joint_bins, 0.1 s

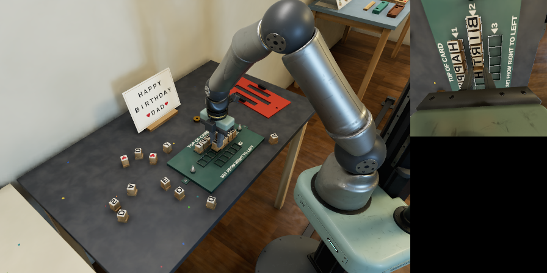R joints 24 33 -37 122 34 36 65, 280 -346 47, 0 1 -100, -49 87 1, 21. Torso joints 486. Base. Camera 594 367 786, -26 -69 -68, -93 36 0

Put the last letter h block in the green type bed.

130 130 130 128 130 126 126 0 128 128 128 128
